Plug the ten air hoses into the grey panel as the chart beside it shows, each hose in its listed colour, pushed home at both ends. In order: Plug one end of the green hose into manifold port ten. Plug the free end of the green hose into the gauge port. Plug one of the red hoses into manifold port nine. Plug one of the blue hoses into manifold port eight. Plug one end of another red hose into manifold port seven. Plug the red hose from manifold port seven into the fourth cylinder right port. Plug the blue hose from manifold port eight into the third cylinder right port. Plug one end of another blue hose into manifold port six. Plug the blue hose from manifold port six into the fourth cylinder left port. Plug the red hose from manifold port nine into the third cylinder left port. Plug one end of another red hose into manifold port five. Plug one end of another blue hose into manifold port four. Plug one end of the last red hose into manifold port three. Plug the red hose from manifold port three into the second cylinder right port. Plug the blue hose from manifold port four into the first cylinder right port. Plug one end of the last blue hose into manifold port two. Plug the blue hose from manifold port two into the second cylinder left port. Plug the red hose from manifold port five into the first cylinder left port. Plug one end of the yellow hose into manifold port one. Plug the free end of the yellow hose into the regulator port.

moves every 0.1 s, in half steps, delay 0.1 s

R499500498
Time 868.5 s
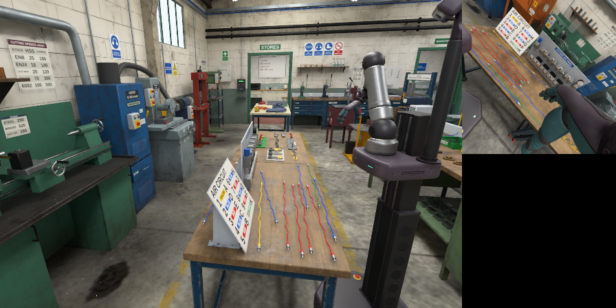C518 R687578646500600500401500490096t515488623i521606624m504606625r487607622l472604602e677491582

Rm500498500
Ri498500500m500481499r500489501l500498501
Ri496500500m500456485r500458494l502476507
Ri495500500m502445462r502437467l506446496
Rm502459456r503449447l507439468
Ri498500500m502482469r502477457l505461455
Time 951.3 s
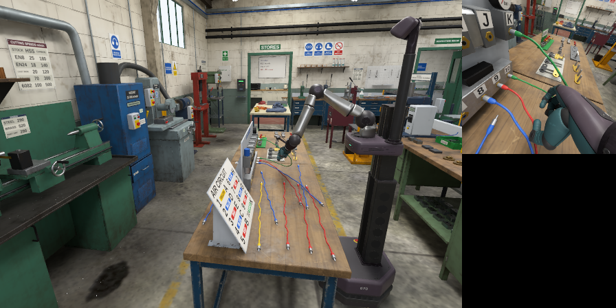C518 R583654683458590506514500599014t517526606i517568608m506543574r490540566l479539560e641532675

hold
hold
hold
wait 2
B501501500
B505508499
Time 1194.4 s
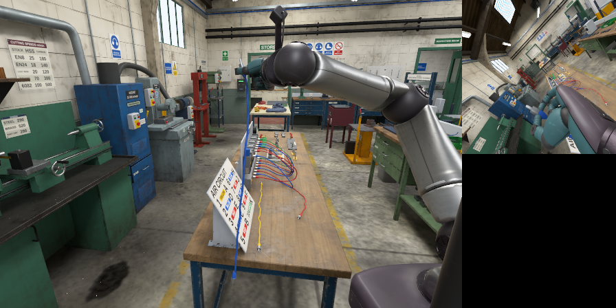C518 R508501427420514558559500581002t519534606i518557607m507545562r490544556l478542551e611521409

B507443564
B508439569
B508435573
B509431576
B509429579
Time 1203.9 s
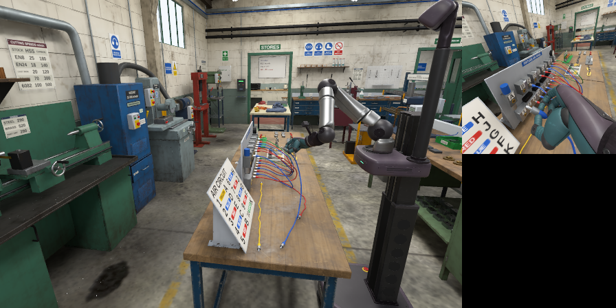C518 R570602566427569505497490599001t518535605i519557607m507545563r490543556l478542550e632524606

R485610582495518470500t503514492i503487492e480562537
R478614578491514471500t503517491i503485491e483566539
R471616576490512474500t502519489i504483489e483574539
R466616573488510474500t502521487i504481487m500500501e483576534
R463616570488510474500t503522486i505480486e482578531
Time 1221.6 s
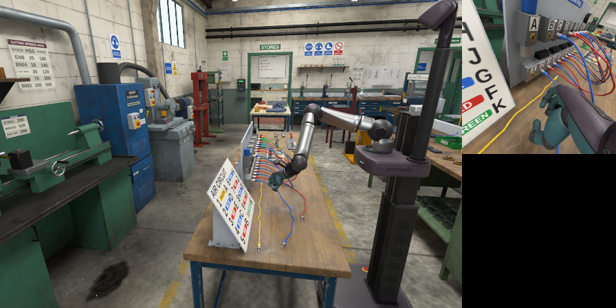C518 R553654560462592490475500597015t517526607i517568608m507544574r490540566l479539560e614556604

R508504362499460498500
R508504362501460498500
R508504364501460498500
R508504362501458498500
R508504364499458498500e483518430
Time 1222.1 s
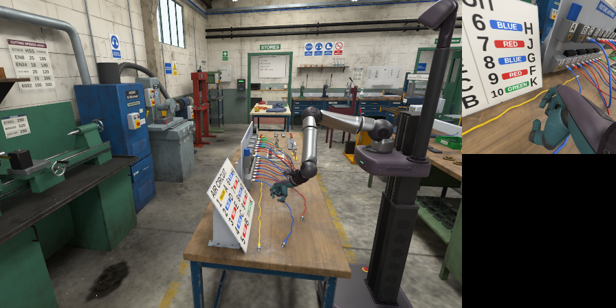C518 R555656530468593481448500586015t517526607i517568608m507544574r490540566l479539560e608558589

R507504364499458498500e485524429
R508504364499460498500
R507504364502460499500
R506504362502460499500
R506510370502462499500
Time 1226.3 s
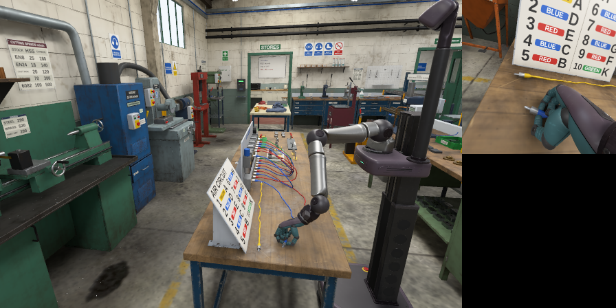C518 R556680478483594470414500550001t518535605i519557606m507544571r490540564l479539557e606581552

Rm500500497r500500497l500500498
Rm500500497r500500497l500501498
hold
Rm500500497r500501497l500501498
hold
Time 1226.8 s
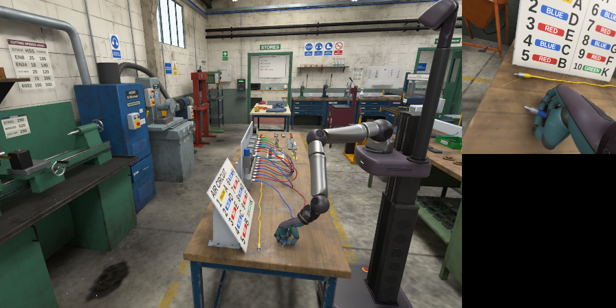C518 R556680478483594470414500550000t518535605i519557606m507544567r490540559l479540554e606581552

Rm500500497l500501498
hold
Rm500501498r499501499l500501499
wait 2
R504490505r500502499
R505480509
R510458520500502500500t502517490i504483490
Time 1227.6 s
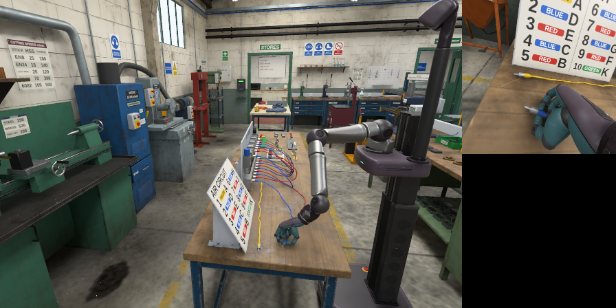C518 R556680478483594470414500550001t518535605i519558607m507545562r490543556l478542551e606580552

R516438531t501513493i502487493l500500499e492460536
R523424549500508500500t501508496i502491496m500501499r500501499l500501499
R529420567500512500500r500500499l500500499
R533424588500518500500t502510494i498489494
R538430603502522499500t502513493i500487493m500499501r500500501l501500501
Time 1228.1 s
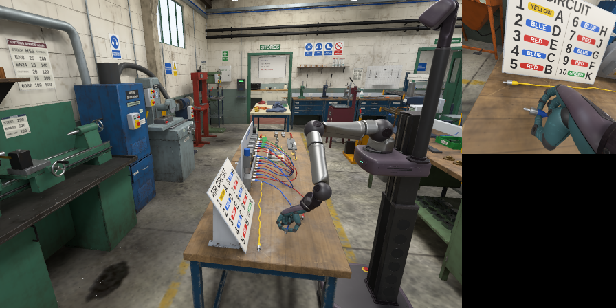C518 R560667487481594471416500554002t517535606i520558608m507546562r490544555l478542550e604571560

R538434616502528499500t502515492i502485491e508440581
R537436622501530498500t502516491i501484490e514442586
R537440627501530498500t503519489i499483488e519446588
R535440627501530498500t504519488i502482488
R535444627502530499500
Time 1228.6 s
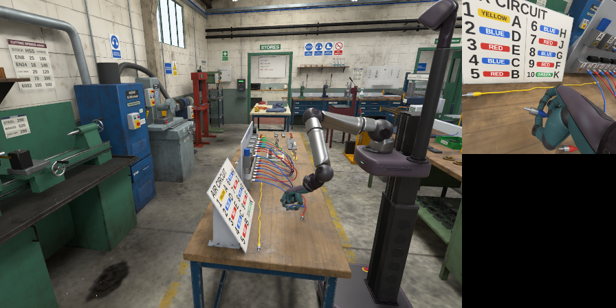C518 R567653511477594476428500570001t517535605i519557607m507545563r490544556l478542551e606558577

R531444629502532499500
R529444629501532498500e541446588
R525444630501532498500
R521444631501530498500
R517444631501530498500
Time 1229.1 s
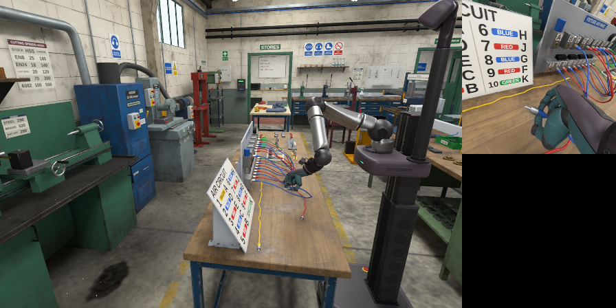C518 R572642538473595482445500584001t518535605i519557607m507545563r490544556l478542551e614546595

R513444630501530498500t503517491i504483490e568444578
R510444629501530498500t502515492i503485491e570450573
R506446628501530498500t501511495i502489494m500501499r500500499l500500499e573454568
R504446629502530499500t501508497i502492496e575456561
R499446628502530499500e575458554
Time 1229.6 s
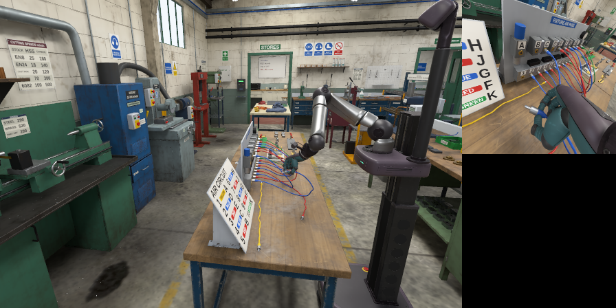C518 R574631565471595488465501594002t519535606i518557608m507545562r490544556l478542551e628534612

R495446627502530499500e573462549
R491446628501530498500e572464543
R489446627499530498500e568470538
R487454629501530498500e560478532
R485464628502530499500e549488529
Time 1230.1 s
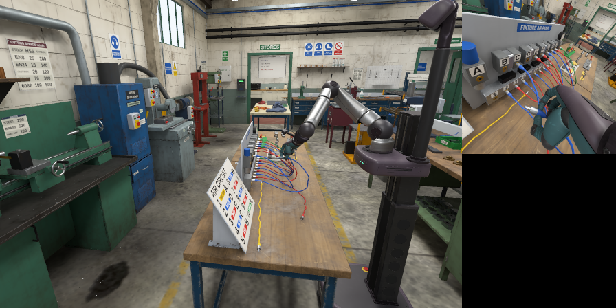C518 R572620592470595495486500599002t519534606i520558608m507546562r490544555l478542550e643526622

R483484629502530499500e533504527
R481504629500530500500
R476524627499528498500t501509496i501491495m500499501l500499501
R470536620499526498500
R460542602502522499500
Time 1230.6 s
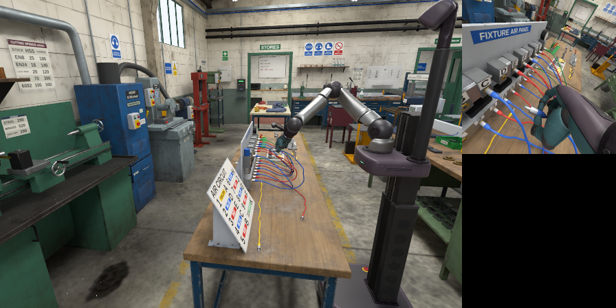C518 R567619619471596501507501600002t519534606i520558608m507545562r490544555l478542550e650527628

R447542581502516499500t501511494i501489493r500500501
R435536553502510499500t501513493i501487492
R426528533t502515492i502486491e446556495
R431520519t502517491i502484489
R441512512t502518490i503482488
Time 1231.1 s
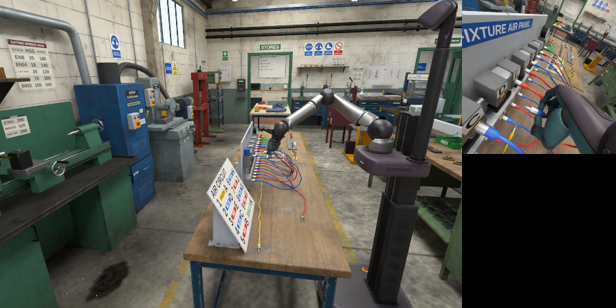C518 R556626633473596504516500599001t518535605i519557608m507545563r490544556l478541551e643537629

R458508507t502519489i504482487
R471502502501500502500t502517491i504483489r499500499
R486500502t502513494i503487492m500501499l500501499
Rt501508496i502491495
Ri502492495
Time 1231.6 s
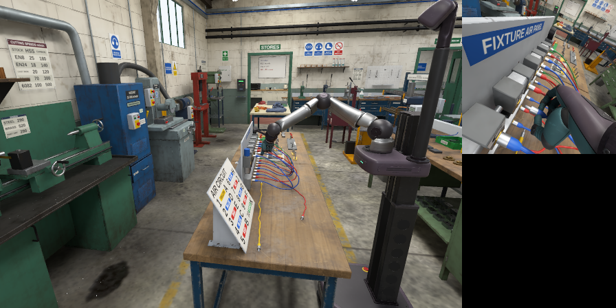C518 R547628634472596504516500599001t519535606i518557608m507545562r490544555l477542551e637543628

Rl501500500
Rt500508496i501491495m500499501
hold
hold
hold
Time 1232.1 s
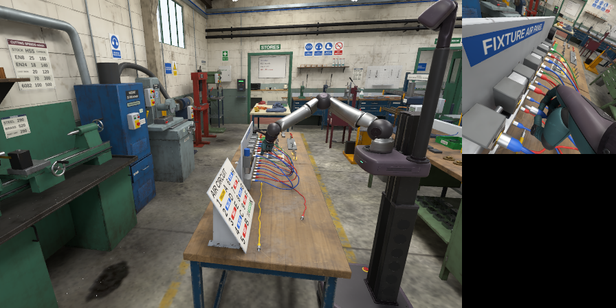C518 R547628635472596505516500599002t519535605i518558608m507545562r489544555l478542550e637543628

R503498497
hold
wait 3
R498498499
R494498500500498500500
R489498499500496500500
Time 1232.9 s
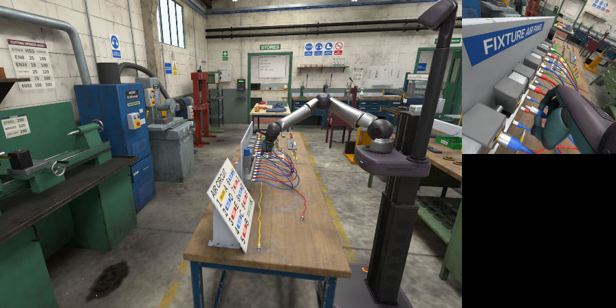C518 R547628634472596505516500599002t519535605i518558608m507545563r489544555l478542550e636543627

R487498500500494500500
R488498502
R490498501
R490496501
R489496499
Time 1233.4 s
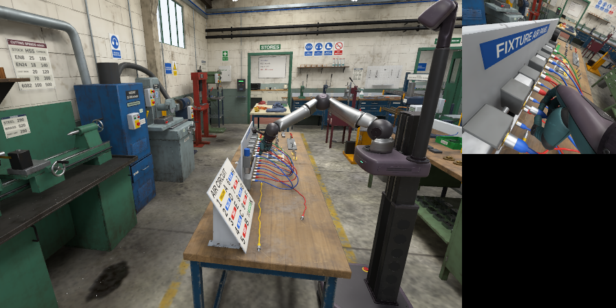C518 R544628634472596504513500599002t519535605i518558608m507545563r489544555l478542550e635544627

R491496499
R493496498
Rt501510496i503489493
Rt501512495i503487492
Rt501514493i502485490
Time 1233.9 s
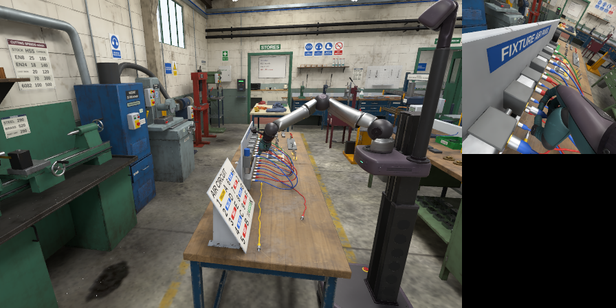C518 R543628635472596504514500599002t518535605i520558608m507545563r489544555l478542550e634545626

Rt502516492i501483488
Rt503518490i504482487
Rt503519490i504481487
hold
R498498499t503522486i505478483
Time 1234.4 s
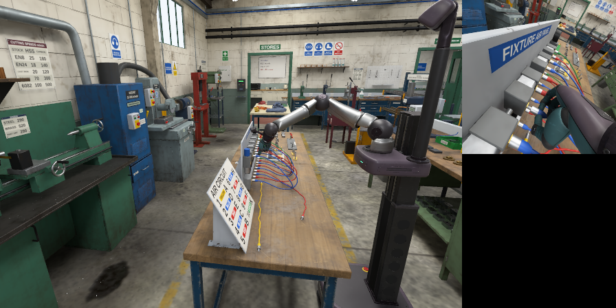C518 R542628635472596504514500599001t518536605i519558607m507545563r489544555l478542550e634545626

R496498499t503523485i505477482
R491496499t504524485i506476482
R485496498501498502500
R478496496
R476496497
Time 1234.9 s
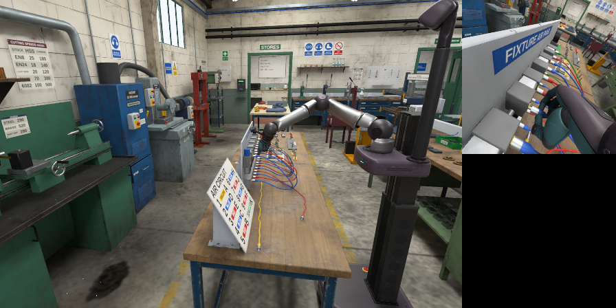C518 R541628635472596504514500599000t518536605i518558607m507545563r489544555l478542550e634545626

R475494495
R474494496t504524484
hold
R479496494
hold
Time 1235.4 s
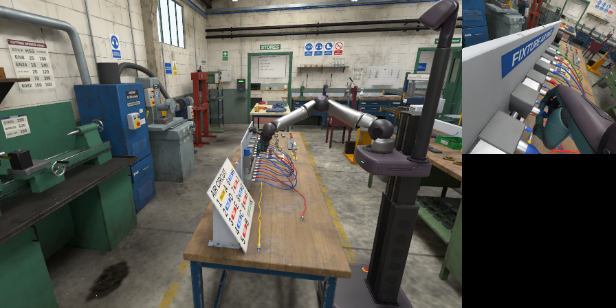C518 R539628635472596504514500599000t516537605i518558607m507545563r489544555l478542550e632546625

hold
hold
R490496495
R499496496
R505498496
R511498496
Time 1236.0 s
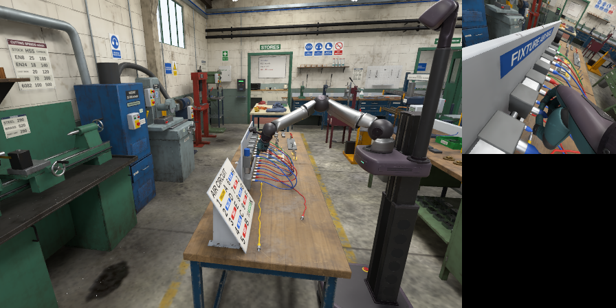C518 R540628635471596504514500599000t516537605i518558608m507545563r489544555l478542550e632546625

R511498496
hold
hold
hold
R504496499t501513493i503486493
R502496499t499500500i500499500
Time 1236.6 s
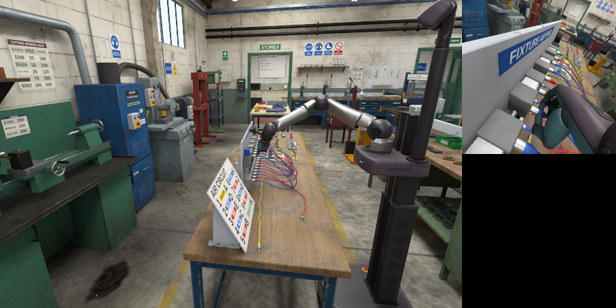C518 R540628635471596504513500599000t518536605i518558608m507545563r489544555l478542550e633545626

R502498499t500498500i500502500
R502498499t500496500i500504499
R504494499t500492500i499508499m500499503r500499502l500499501
R508486498t499490501i499509499m500499507r501497504l501498505
R520472496t499495500i499505500m500498507r500498504l500498504
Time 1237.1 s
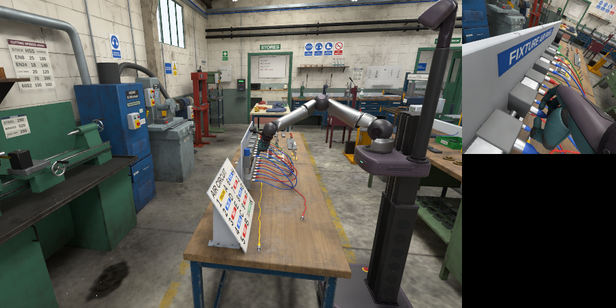C518 R540628635471596504513500599010t518529606i518565608m507544564r490543556l478542551e633545625

R536462493m499500506r500498507l501498506
R556456485500498500500t500501500m499500505l500500503e545458516
R572456474500494500500l500501503
R580464453500486500500r500500502l501500502
R579476430500478500500m500500501r500500502l501499502
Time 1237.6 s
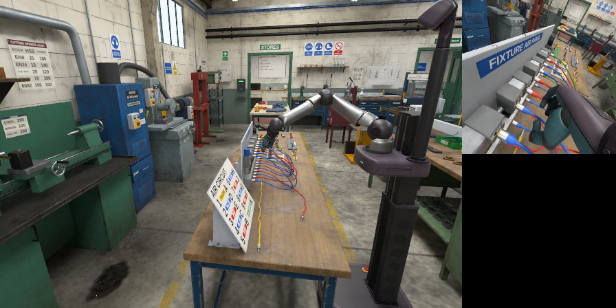C518 R550620632471596503511500599015t517526606i517568608m506543573r490540564l478540558e640538628

R569490404500468500500
R559502386498458501500e531466499
R551512373498454501500e520478498
R550520370499452502500e510486497
R548528370499452502500e498496492
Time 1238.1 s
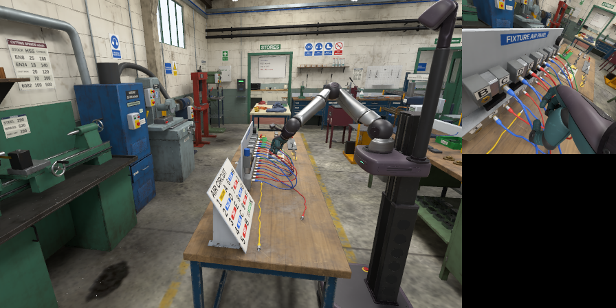C518 R563619611470595496485500599014t517526606i517568608m506543574r490540566l479539559e649528628

R547538373499452502500e485504492
R544548378498454501500e472518492
R543556380498454501500e462526493
R543562382498456501500e453536489
R543564382499456502500e446542487
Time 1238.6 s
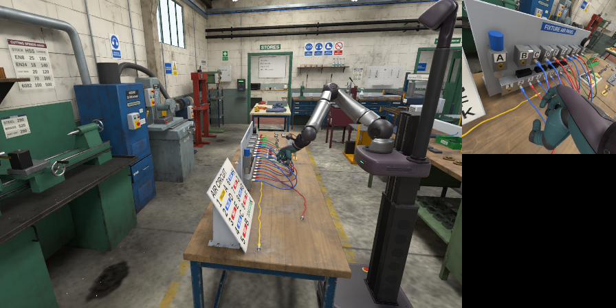C518 R572628584473595486453500588014t517526606i517568608m506543574r490540566l479539559e646529627

R543564382499456502500e440550483
R542564383499456502500e437554478
R542564383498456501500e435560472
R542564383498456501500
R543564382496456501500
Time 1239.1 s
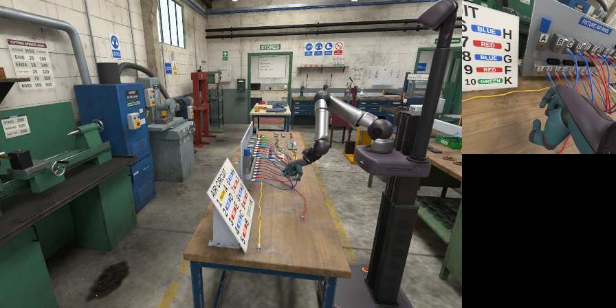C518 R580642560478595477428500569014t517526606i517568608m506543574r490540566l479539559e633540622

R542564385496458501500
R541566389496460501500e437574452
R536568399498462501500e443578450
R530574422498470501500e453580456
R521578445499478502500e462576466
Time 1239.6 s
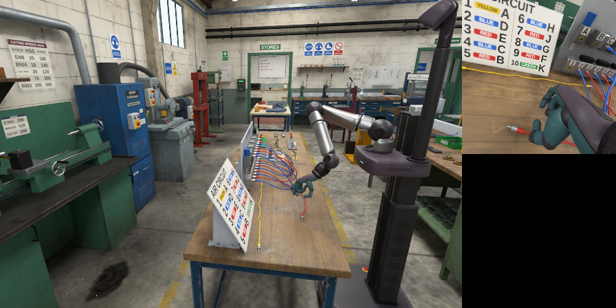C518 R588655538484594470412500548014t517526606i517568608m506543574r490540566l479539559e620554613

R513578469e472572475
R509572487500494500500e483568484
R505558496e489550491
R502540501500500500500
R502520501
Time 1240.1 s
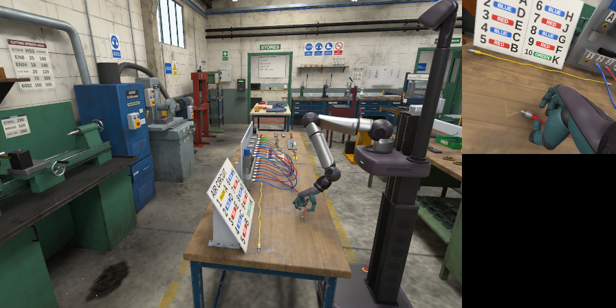C518 R590670531487594469408500539014t517526606i517568608m506543574r490540566l479539559e614569607

R501508502
hold
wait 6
R500504500t500502499i500498499
R497510497500502500500t500508497i501492497m500500498r500500498l500500499
R496520495500504500500t500503499i500497499m500501500r500501500l501500500
